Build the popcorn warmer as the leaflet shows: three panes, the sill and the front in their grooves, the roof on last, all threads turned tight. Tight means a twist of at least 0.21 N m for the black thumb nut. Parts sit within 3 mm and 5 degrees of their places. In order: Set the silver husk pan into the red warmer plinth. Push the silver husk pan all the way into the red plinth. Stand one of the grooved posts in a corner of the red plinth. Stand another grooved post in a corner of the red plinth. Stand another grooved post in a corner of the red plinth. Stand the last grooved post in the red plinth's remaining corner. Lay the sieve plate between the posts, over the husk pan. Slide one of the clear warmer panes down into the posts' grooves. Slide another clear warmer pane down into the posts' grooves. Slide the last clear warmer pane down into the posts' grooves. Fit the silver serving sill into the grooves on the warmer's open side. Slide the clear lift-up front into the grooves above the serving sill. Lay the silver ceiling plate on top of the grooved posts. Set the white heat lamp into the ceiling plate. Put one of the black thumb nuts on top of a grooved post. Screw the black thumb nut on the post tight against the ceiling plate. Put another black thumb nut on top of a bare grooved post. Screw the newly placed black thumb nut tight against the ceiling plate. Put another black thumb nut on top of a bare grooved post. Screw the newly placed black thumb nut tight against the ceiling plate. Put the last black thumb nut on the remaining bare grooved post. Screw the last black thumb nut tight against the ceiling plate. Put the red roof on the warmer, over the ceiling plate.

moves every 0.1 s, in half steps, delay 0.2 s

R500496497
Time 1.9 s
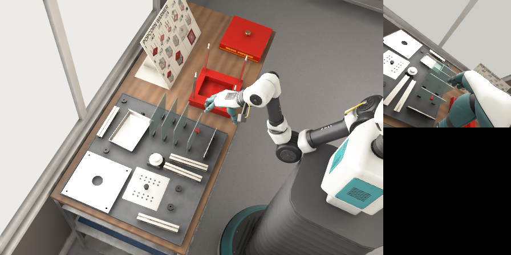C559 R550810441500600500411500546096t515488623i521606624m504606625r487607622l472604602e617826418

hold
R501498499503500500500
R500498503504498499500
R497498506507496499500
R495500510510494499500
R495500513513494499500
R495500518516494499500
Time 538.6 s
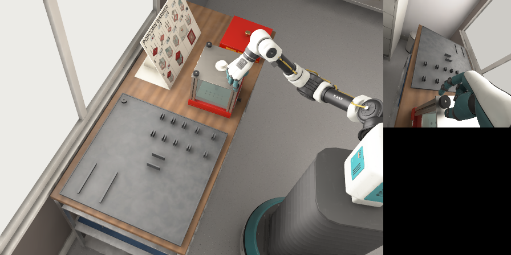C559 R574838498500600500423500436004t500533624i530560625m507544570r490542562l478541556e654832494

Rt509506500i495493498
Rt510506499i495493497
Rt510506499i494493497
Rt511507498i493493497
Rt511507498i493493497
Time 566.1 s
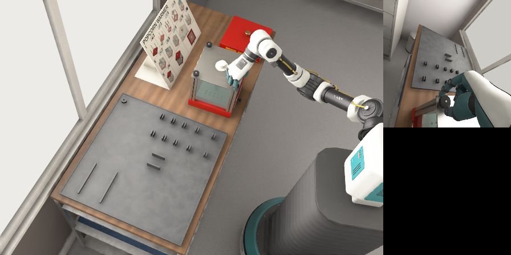C559 R574839498500600500423500436004t502533624i527559626m507545570r490542562l478541556e654833494

Rt511507498i494494497
Rt511508497i493493497
Rt511509497i494492497
Rt510510497
Ri498491497
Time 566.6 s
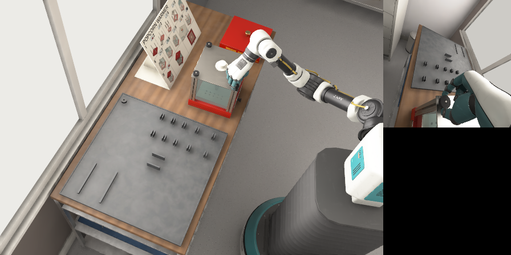C559 R574839498500600500423500436011t511529625i518564626m507545570r490542562l478541556e654833494

Rt502499500i498502500
Rt501496500i499505500
Rt499496500i501504500
Rt494498500i507502500
Rt488503500i512497500
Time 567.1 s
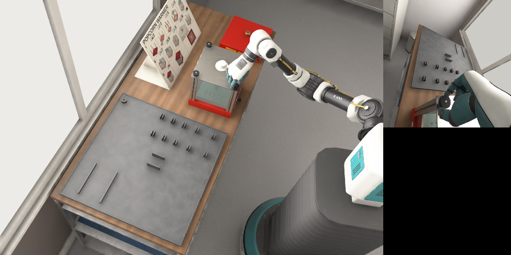C559 R574839498500600500423500436016t515525625i515568625m507545570r490542562l478541556e654833494

Rt485507500i514494500
Rt490508500i510492500
Rt498509499i503492499
Rt505510499i496490498
Rt508511499i493490498
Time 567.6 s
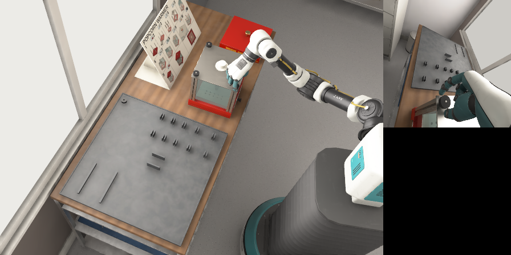C559 R574839498500600500423500436006t499532625i531560625m507545570r490542562l478541556e654833494

Rt509506500i495493498
Ri496494498
Rt510506499i496494497
Rt510506498i494494497
Rt511506498i493494497
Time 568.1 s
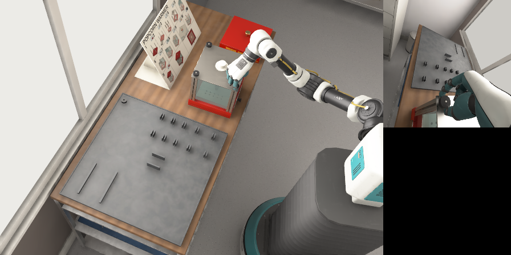C559 R574839498500600500423500436004t503533625i527559626m507545570r490542562l478541556e654833494

Rt511507498i493493497
Rt511508497i494492497
Rt510510497i495492497
Rt509511497
Rt504500500i498501500
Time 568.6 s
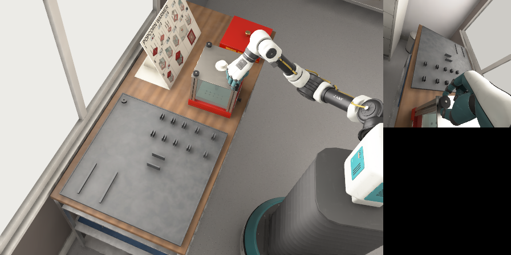C559 R574839498500600500423500436011t511528625i517564626m507545570r490542562l478541556e654833494

Rt502497500i499504500
Rt501496500i500504500
Rt496498500i504502500
Rt490501500i510499500
Rt485506500i514495500
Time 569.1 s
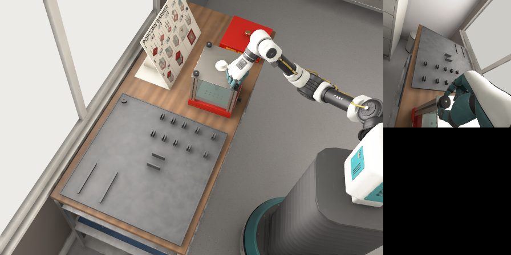C559 R574839498500600500423500436017t514524625i516568626m507545570r490542562l478541556e654833494

Rt487508500i513493500
Rt494508499i505492499
Rt503510499i498491498
Rt508511499i494490498
Rt510507500
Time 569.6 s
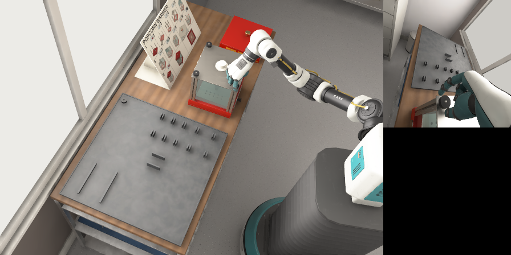C559 R574839498500600500423500436003t500534624i530559625m507545570r490542562l478541556e654833494

Ri495493498
Rt509506499
Rt510506499i494494497
Rt511506498i494494497
Rt512507498i493494497
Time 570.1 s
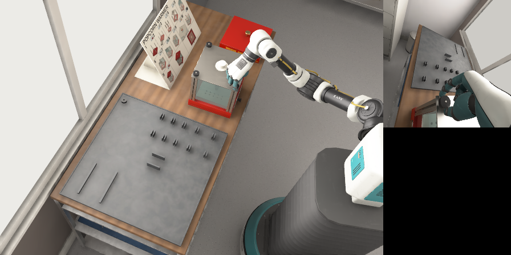C559 R574839498500600500423500436005t502532625i526560626m507545570r490542562l478541556e654833494

Rt512508497i494493497
Rt512509497i495492497
Ri496491497
Rt505501500i496500500
Rt503498500i498502500
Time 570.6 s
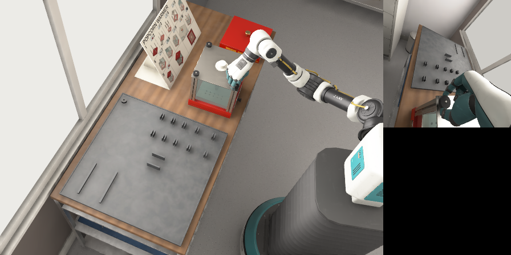C559 R574839498500600500423500436012t512528624i517564625m507545570r490542562l478541556e654833494

Rt502497500i500504500
Rt499497500i503503500
Rt492500500i508501500
Rt486504500i512497500
Rt485507500i513493500
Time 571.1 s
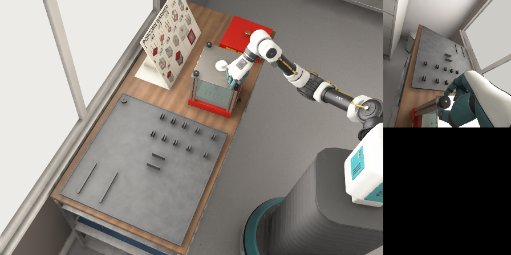C559 R574839498500600500423500436017t513524625i518568626m507545570r490542562l478541556e654833494

Rt491508500i508492500
Rt500509500i501491499
Rt507511499i496490498
Rt509510499i494490497
Rt509507499i495493498
